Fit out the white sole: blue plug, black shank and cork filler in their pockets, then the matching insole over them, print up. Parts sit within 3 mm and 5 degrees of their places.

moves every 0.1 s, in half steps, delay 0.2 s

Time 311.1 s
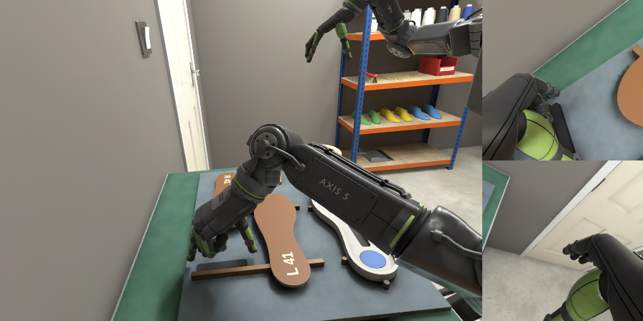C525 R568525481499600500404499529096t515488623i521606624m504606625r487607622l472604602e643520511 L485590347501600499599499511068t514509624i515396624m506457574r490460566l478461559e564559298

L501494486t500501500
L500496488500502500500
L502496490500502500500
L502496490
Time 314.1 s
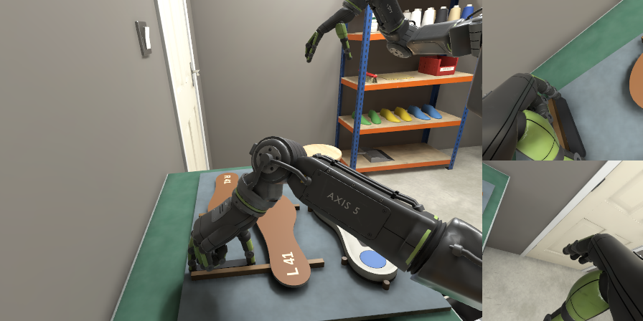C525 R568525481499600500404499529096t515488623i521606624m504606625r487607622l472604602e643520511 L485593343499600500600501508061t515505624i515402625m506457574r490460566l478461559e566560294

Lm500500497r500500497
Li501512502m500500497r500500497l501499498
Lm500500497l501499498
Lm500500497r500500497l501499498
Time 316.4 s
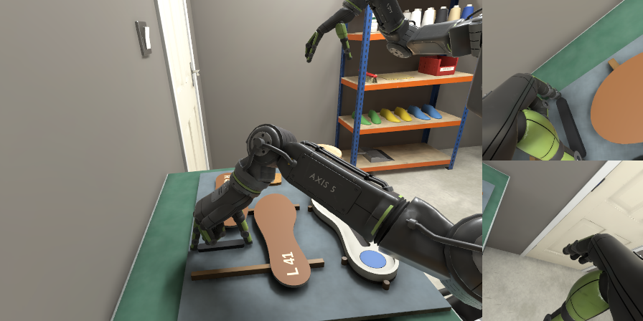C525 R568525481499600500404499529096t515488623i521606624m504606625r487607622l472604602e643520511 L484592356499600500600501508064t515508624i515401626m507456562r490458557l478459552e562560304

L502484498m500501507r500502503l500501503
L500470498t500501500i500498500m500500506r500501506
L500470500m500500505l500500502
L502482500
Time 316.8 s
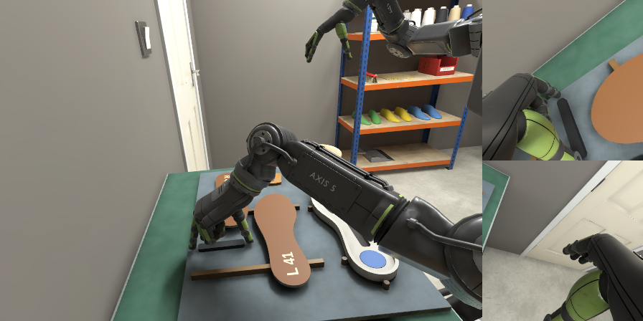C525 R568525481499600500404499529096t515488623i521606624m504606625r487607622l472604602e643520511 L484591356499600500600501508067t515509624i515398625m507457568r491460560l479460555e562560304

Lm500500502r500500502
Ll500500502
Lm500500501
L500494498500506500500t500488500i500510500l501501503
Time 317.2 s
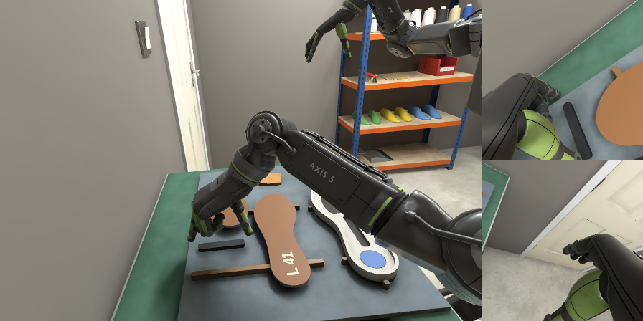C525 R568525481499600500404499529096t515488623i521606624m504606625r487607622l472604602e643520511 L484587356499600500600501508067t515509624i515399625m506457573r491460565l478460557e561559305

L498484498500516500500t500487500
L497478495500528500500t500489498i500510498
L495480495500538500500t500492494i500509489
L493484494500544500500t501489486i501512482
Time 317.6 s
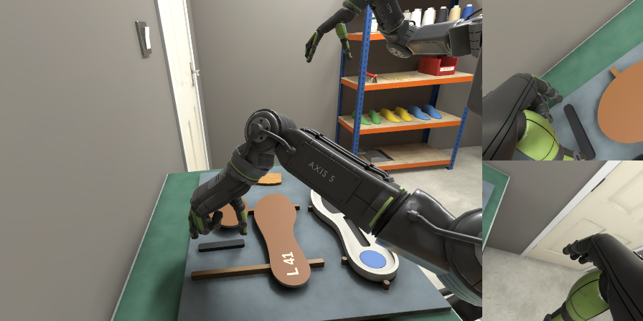C525 R568525481499600500404499529096t515488623i521606624m504606625r487607622l472604602e643520511 L483585356499600500600501500050t515498624i515409626m506457574r491460565l479461560e561558304

L493490494502546500500t501489484i501511484
L493492494502546500500t501489488i501510492
L491494494500546500500t501489494i501510498
L491494496500546500500t501490498i501505500
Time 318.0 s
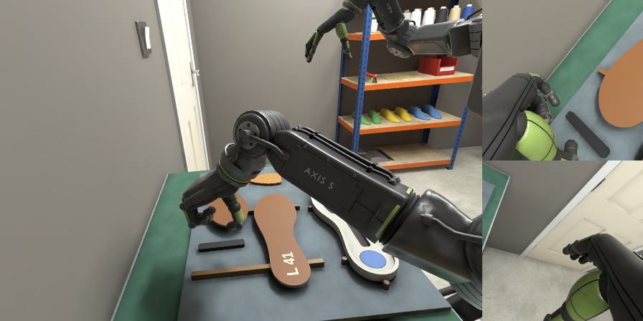C525 R568525481499600500404499529096t515488623i521606624m504606625r487607622l472604602e643520511 L482583355500600500594500467031t516485610i516423608m506457574r491460566l479461560e560554299

L493496496502546500500t500497499i500505500
L493498494502548502500i500502500
L493498494500548502500t500501500
L491500494500546500500t500498500
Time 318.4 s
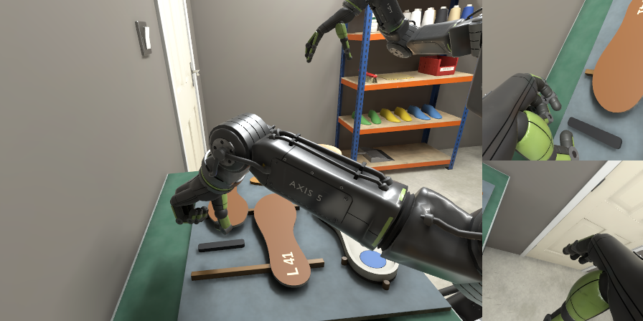C525 R568525481499600500404499529096t515488623i521606624m504606625r487607622l472604602e643520511 L479582355500600500577500436018t517476606i517431608m506457574r491460566l479461560e559551298

L491500496500546500500t500499499i500502499
L493504496500548502500t500498500i500501500
L493506496500548502500t500498499i500502499l500500499
L493510494500546500500t500500501i500499500l499500500
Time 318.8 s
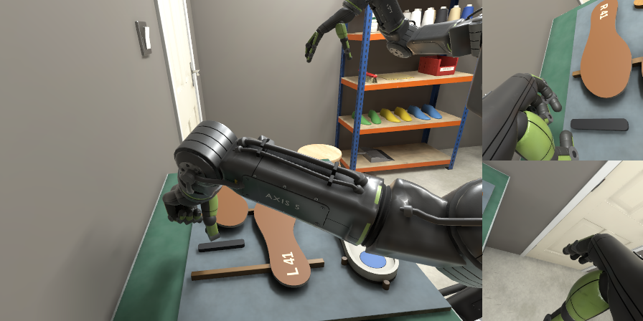C525 R568525481499600500404499529096t515488623i521606624m504606625r487607622l472604602e643520511 L477583354500600500550500413016t517476606i517433607m506457574r491460566l479461560e555548302

L493514494498544500500t500499500l499500500
L496520497498538502500l500500501
L498526498500528502500l501500500
L501522496500516500500
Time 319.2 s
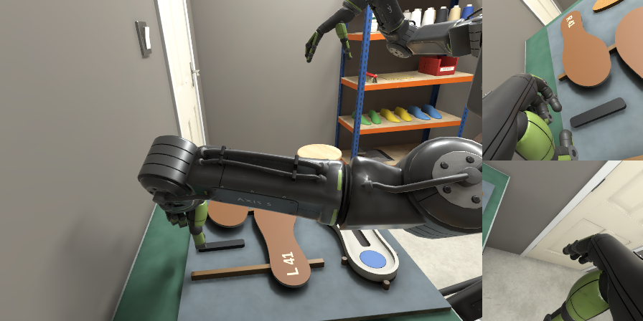C525 R568525481499600500404499529096t515488623i521606624m504606625r487607622l472604602e643520511 L475586353501600500518500402015t517474606i517432607m506457574r491460566l478461560e549541312

hold
hold
L505498497
hold
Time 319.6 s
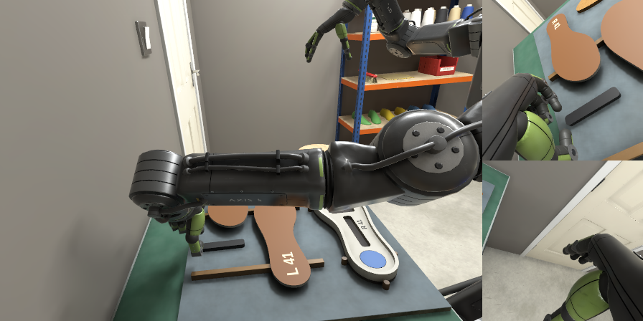C525 R568525481499600500404499529096t515488623i521606624m504606625r487607622l472604602e643520511 L475590353501600500508500400015t517474606i517432607m506457574r491460566l479461560e546536319

hold
L511508508500502502500
L515518515
L514524511
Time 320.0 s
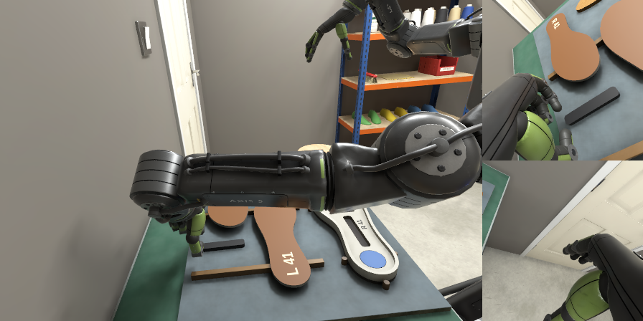C525 R568525481499600500404499529096t515488623i521606624m504606625r487607622l472604602e643520511 L475590353500600500508500400015t517474606i517432607m506457574r491460566l479461560e547537319

L509524506
L506522501
L502516498
L502506498
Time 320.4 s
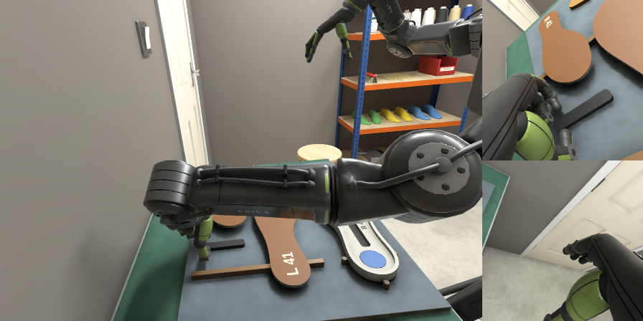C525 R568525481499600500404499529096t515488623i521606624m504606625r487607622l472604602e643520511 L477596356500600500507500400015t517474606i517432607m506457574r491460566l479461560e548541318

hold
hold
hold
Lt501495500i501504500
hold
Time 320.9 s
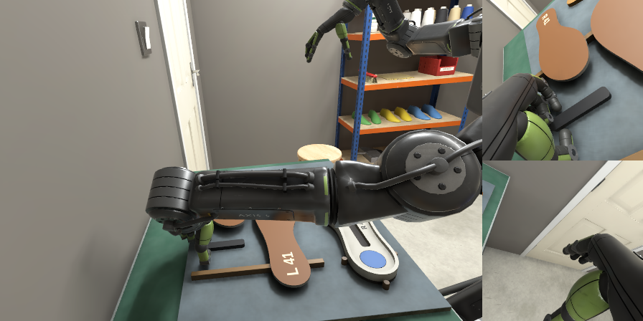C525 R568525481499600500404499529096t515488623i521606624m504606625r487607622l472604602e643520511 L477597356500600500507500400015t517474606i517432607m506457574r491460566l479461560e548542319

Li500504500
Li500504500
Li500504500
Lt500503500i501504500
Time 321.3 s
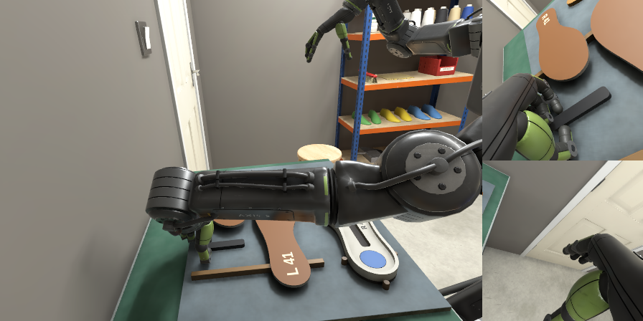C525 R568525481499600500404499529096t515488623i521606624m504606625r487607622l472604602e643520511 L477597356500600500507500400008t518469606i518436607m507457574r491460566l479461560e548542319

Lt499504500i500504500
Li500504500
Li500504500
Lt500501500i500505500
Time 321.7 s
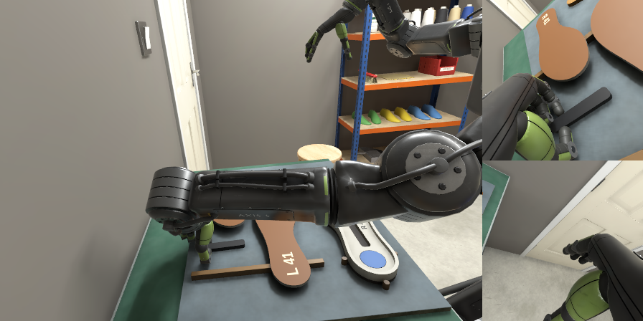C525 R568525481499600500404499529096t515488623i521606624m504606625r487607622l472604602e643520511 L477597356500600500507500400008t517472606i518441607m507457574r491460566l479461560e548542319

hold
Lt500499500i500500499
Lt501495499i501502498m500500499r499499499l500500499
Lt501493498i501504497m500500497r500500497l500500497
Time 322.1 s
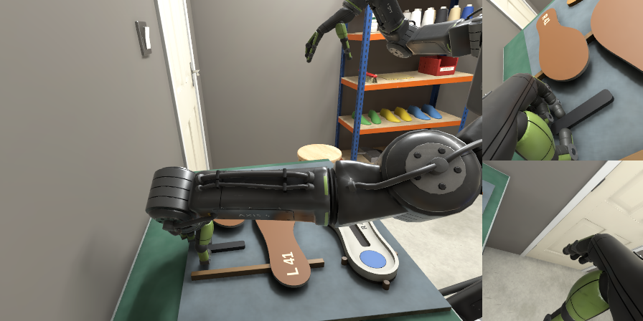C525 R568525481499600500404499529096t515488623i521606624m504606625r487607622l472604602e643520511 L477597356500600500507500400008t517473606i519444608m507457574r491460566l479461560e548542319

Lt501493497i501506497
Lm500500497r500500497
Lt499496497m500500497r500500497l501499497
Lt499497497m500500497
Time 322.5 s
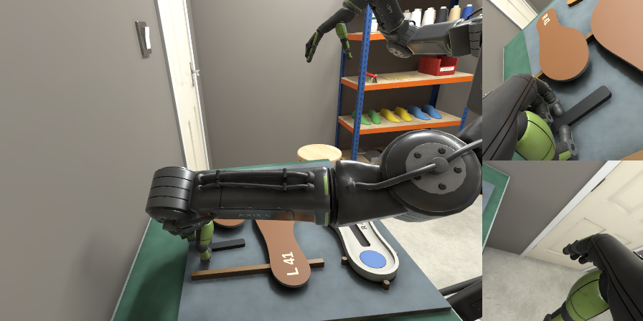C525 R568525481499600500404499529096t515488623i521606624m504606625r487607622l472604602e643520511 L477597356500600500507500400005t518469607i518442608m507457571r491460563l479461557e548542319

Lm500500497r500500497
L502490498m500500497r500500497l500500498
L502474498
L507458497500492502500m500500497r500499498l500500498
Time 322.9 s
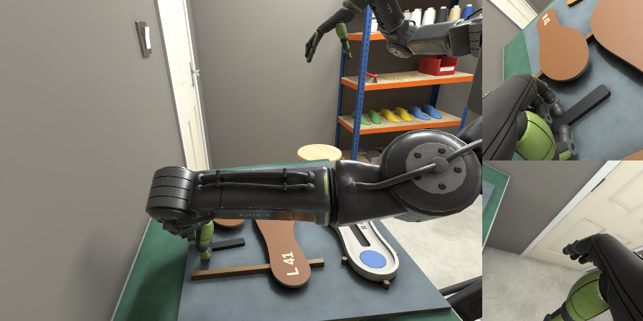C525 R568525481499600500404499529096t515488623i521606624m504606625r487607622l472604602e643520511 L477597356500600500507500400005t518469607i518442608m507457568r491460560l479460554e548542319

L519452496500484502500
L531450496500478502500e526524432
L544462495500472502500m500499498r499499499l500499499e534524423
L560480494498466502500e544532421
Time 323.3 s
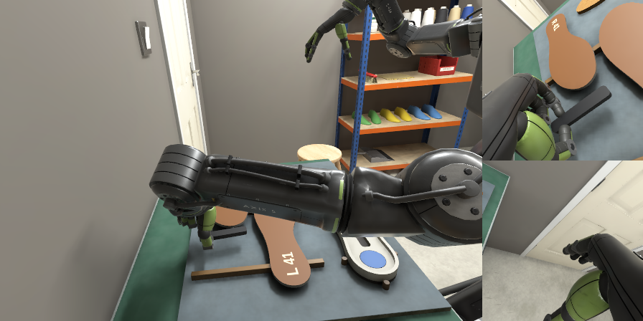C525 R568525481499600500404499529096t515488623i521606624m504606625r487607622l472604602e643520511 L479589355499600499515499401005t518469607i518442608m507457565r491460557l479460552e551544312

L571490494498464502500e550530424
L582492496498458502500m500499499r500498499l500499499
L595496495498452502500
L605496495497448504500
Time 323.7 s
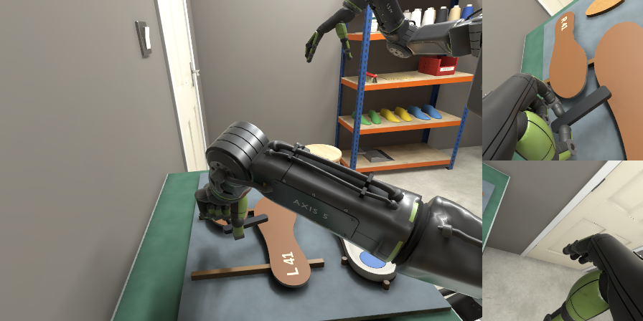C525 R568525481499600500404499529096t515488623i521606624m504606625r487607622l472604602e643520511 L492585354497600496540497409005t518469607i518442608m507456563r490459557l478459552e560551294

L607496493497446504500
L609498493496446501500
L607498493496446501500
L606500493495444503500
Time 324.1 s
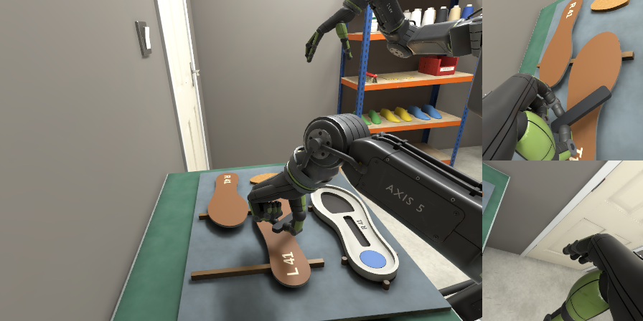C525 R568525481499600500404499529096t515488623i521606624m504606625r487607622l472604602e643520511 L515585352496600492573497431006t518469607i518442608m507455562r490457556l478458551e573553279

L605500495495444503500
L597502495494448501500
L587508493494450501500
L566514495496458501500
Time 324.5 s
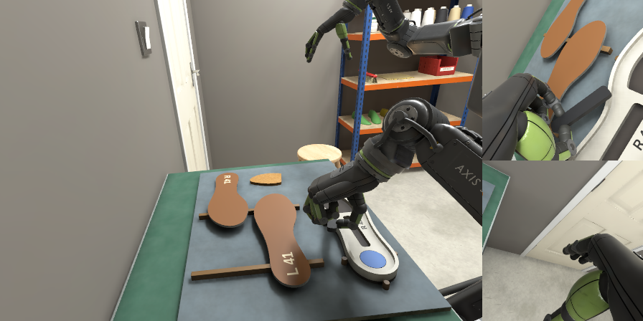C525 R568525481499600500404499529096t515488623i521606624m504606625r487607622l472604602e643520511 L538585351497599487594499466006t518469607i518442608m507455562r490457556l478458551e580557276

L544520497496468499500
L523516498496480499500
hold
hold
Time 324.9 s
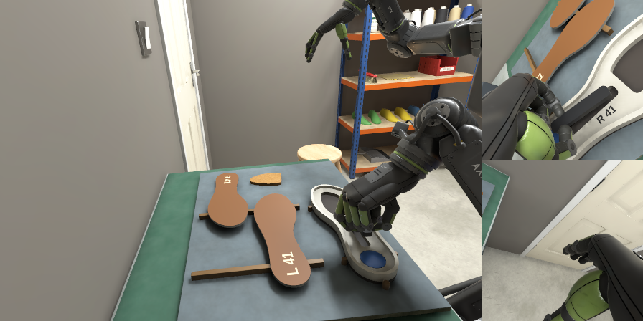C525 R568525481499600500404499529096t515488623i521606624m504606625r487607622l472604602e643520511 L550588350500599485600499494006t518469607i518442608m507455562r490457556l478458551e582567284

hold
L500508500502498500500
L500516502504494503500
L500516502
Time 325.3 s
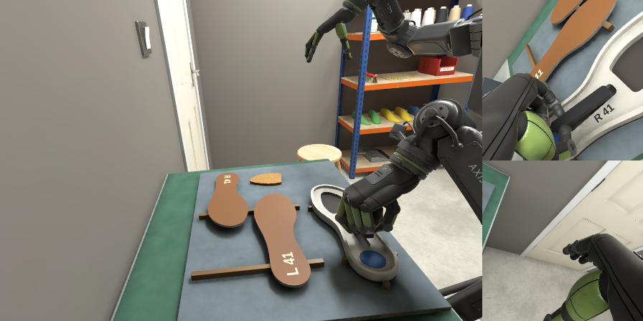C525 R568525481499600500404499529096t515488623i521606624m504606625r487607622l472604602e643520511 L550589350500599484600500496006t518469607i518442608m507455562r490457556l478458551e582568285

L500510502t498497497i502508495
L501506504
L501502504
L502500502
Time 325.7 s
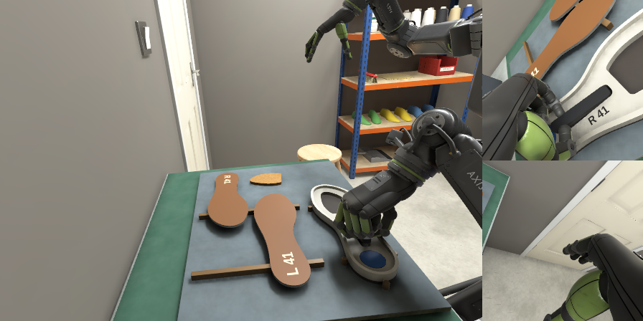C525 R568525481499600500404499529096t515488623i521606624m504606625r487607622l472604602e643520511 L550592351499599485600501499006t518469606i519442608m507455562r490457556l478458551e584569285

hold
hold
L502500500502498500500
L502500500502496500500
hold
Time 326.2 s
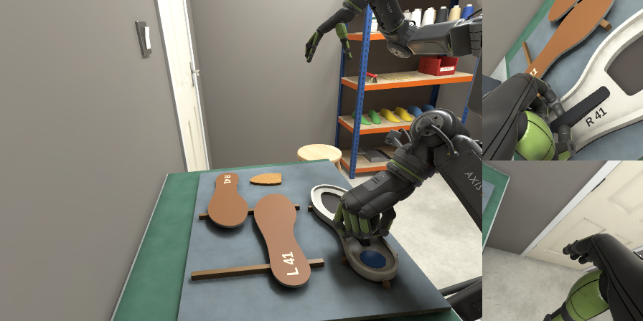C525 R568525481499600500404499529096t515488623i521606624m504606625r487607622l472604602e643520511 L550592351499599485600501499006t517469606i519442608m507455562r490457556l478458551e584570286

hold
Lt500499499i501504498
Lt501500500i500501500
Lt500502500i500498500
Lt500504501i500496500
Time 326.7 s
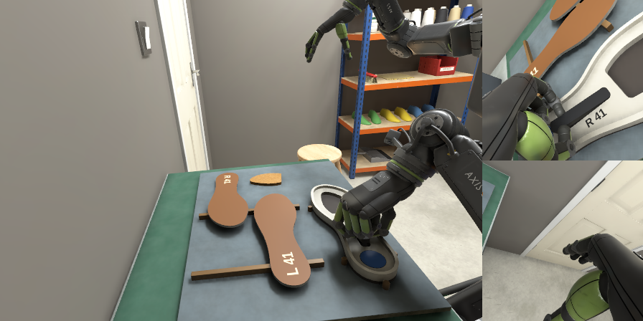C525 R568525481499600500404499529096t515488623i521606624m504606625r487607622l472604602e643520511 L550592351499599486600501501006t517469606i519442608m507455562r490457556l478458551e584570286

hold
Lt500502500
Lt500499499
Lt500498499i499499500
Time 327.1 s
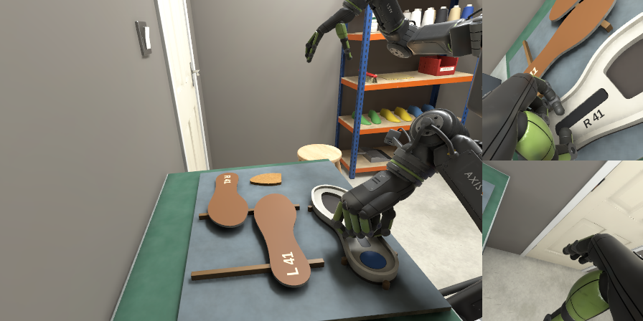C525 R568525481499600500404499529096t515488623i521606624m504606625r487607622l472604602e643520511 L550593352499599486600501501011t517472607i519438608m507455562r490457556l478458551e584570286

L502498498
hold
Li500499500m500500501
Li500498500m500501505r500501502l500501501
Lm500501506r500502506l501502505
L500488498i499499500m500500506r500502505l500502504
L502470498500504500500m500501505
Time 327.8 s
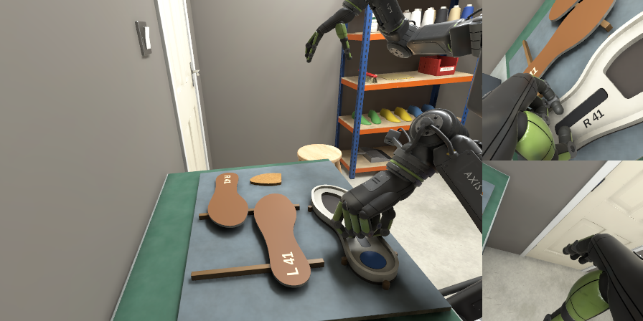C525 R568525481499600500404499529096t515488623i521606624m504606625r487607622l472604602e643520511 L550593352499599486600501501010t517470606i518437608m507455564r490457556l478458551e584570287

L496454509502514500500m500501505r500500502l500500502e472484507
L482446531502528498500r500500502
L467456553503542496500m500500503
L455476572505550497500r500500502l500500502
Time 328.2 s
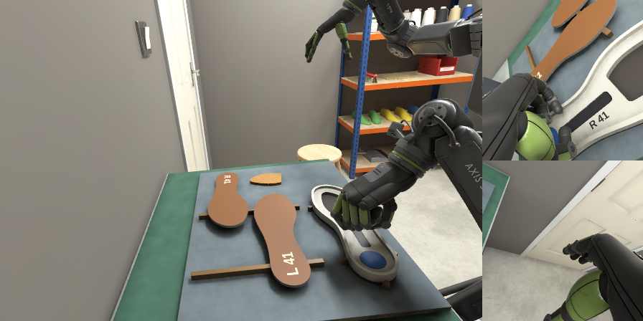C525 R568525481499600500404499529096t515488623i521606624m504606625r487607622l472604602e643520511 L549587352499599487600501496010t517470606i518436608m507457571r490459561l478460555e581569287

L447490583505552497500r500500502
L446496587505554497500r500500502
L446498587505554497500r500500502l501500501
L446498587505552497500l501500501
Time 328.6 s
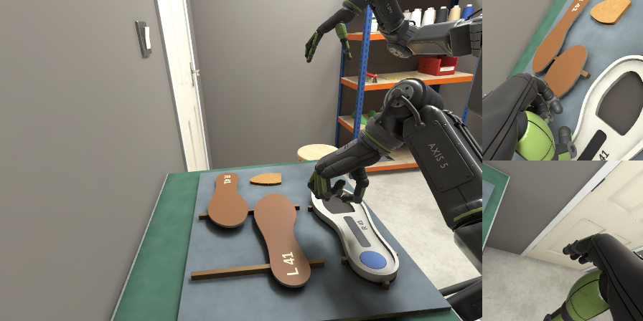C525 R568525481499600500404499529096t515488623i521606624m504606625r487607622l472604602e643520511 L540581367497599489592498462009t517470606i518436608m507457574r490459564l478460558e572565294

L444498587507552497500
L444500587507554497500l500501501
L446500585507554497500
L446500585505552497500
